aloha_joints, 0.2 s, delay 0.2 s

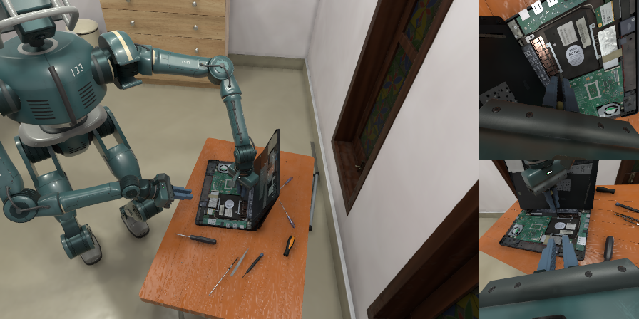R joints 33 2 -77 82 -155 28 9, 377 239 134, 30 83 -47, 94 -35 -1, 14. L joints 78 60 -119 78 92 -50 120, 441 437 71, 0 1 -100, -98 -19 -1, 9. Torso joints 239. Base. Camera 1047 -103 1069, -53 46 -71, 61 79 5
[1.368, 1.048, -2.082, 1.359, 1.603, -0.878, 2.091, 0.08, 0.570, 0.028, -1.344, 1.433, -2.710, 0.481, 0.159, 0.12, 0.239, 0.000, 0.000, 0.000]

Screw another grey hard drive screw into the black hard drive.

[1.409, 1.046, -2.131, 1.370, 1.623, -0.868, 2.093, 0.00, 0.566, 0.027, -1.332, 1.446, -2.706, 0.497, 0.148, 0.12, 0.232, 0.000, 0.000, 0.000]
